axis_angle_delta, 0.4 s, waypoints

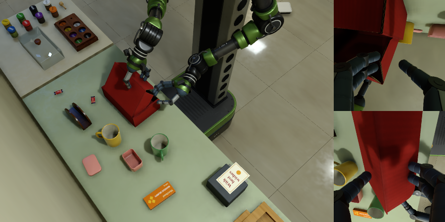R 456 74 182, 15 1 -99, -99 -7 -15, 62, tips 0 -40 146, 12 39 146, -12 39 146. L 416 170 128, 92 -33 -21, 33 94 -5, 33, tips 0 25 145, 12 -24 147, -12 -27 147. Base. Camera 843 796 1283, -31 -41 -86, -77 64 -3

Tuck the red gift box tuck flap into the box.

right position: 0.1 0.0 0.0; rotation: 0.54 -0.83 -0.14 0.3; gripper: 6.1; thumb: 0.0 0.0 0.0; index: 0.0 -0.2 0.0; middle: 0.0 -0.1 0.0
left position: 1.3 2.9 0.9; rotation: -0.14 0.99 -0.03 16.9; gripper: 3.2; thumb: 0.0 0.0 0.0; index: 0.0 0.0 0.0; middle: 0.0 0.2 0.0
base: 0.0 0.0 0.0
